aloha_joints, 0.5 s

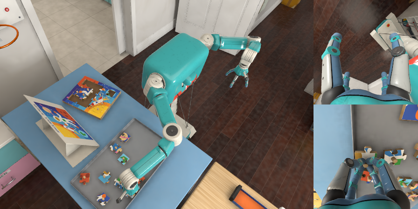R joints 89 44 118 75 -95 -81 118, 304 -724 53, -1 1 -100, -78 62 1, 8, tips 0 -10 123, 10 0 123, 0 11 123, -11 0 124. L joints 81 59 -43 122 -75 110 -7, 368 205 211, 0 0 -100, 0 -100 0, 126, tips 0 73 123, 73 0 123, 0 -73 123, -73 0 123. Torso joints 327. Base. Camera 557 -904 1277, -34 46 -82, 76 65 5
[1.412, 1.025, -0.750, 2.127, -1.305, 1.927, -0.123, 1.00, 0.000, 0.073, 0.123, 0.073, 0.000, 0.123, 0.000, -0.073, 0.123, -0.073, 0.000, 0.123, 1.547, 0.770, 2.058, 1.301, -1.665, -1.421, 2.067, 0.06, 0.000, -0.010, 0.123, 0.010, 0.000, 0.123, 0.000, 0.011, 0.123, -0.011, 0.000, 0.124, 0.327, 0.000, 0.000, 0.000]

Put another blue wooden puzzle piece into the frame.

[1.411, 1.026, -0.750, 2.128, -1.306, 1.926, -0.123, 1.00, 0.000, 0.073, 0.123, 0.073, 0.000, 0.123, 0.000, -0.073, 0.123, -0.073, 0.000, 0.123, 1.645, 0.732, 1.988, 1.575, -1.694, -1.432, 1.979, 0.00, 0.000, -0.005, 0.120, 0.000, 0.000, 0.118, 0.000, 0.002, 0.119, -0.001, 0.000, 0.118, 0.327, 0.000, 0.000, 0.000]
